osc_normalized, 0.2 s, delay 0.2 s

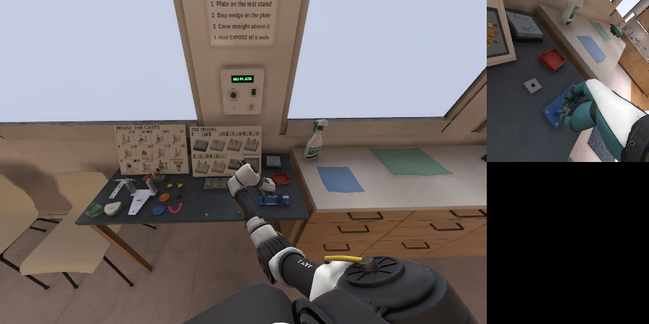R 490 -356 65, 1 1 -100, -5 -100 -1, 17, tips 15 31 124, 24 62 125, 6 63 126, -10 41 64, -22 39 59. Base. Head -26 41. Camera 68 -39 729, 68 -32 -65, -43 -90 0

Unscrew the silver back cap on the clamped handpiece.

[0.004, -0.005, -0.001, -0.004, 0.006, -0.538, 0.66, 0.000, 0.000, 0.000, 0.000, 0.000, 0.000, 0.000, 0.000, 0.000, 0.001, -0.005, 0.007, 0.000, 0.000, 0.000, 0.000, 0.000, 0.000, 0.000, 0.000]
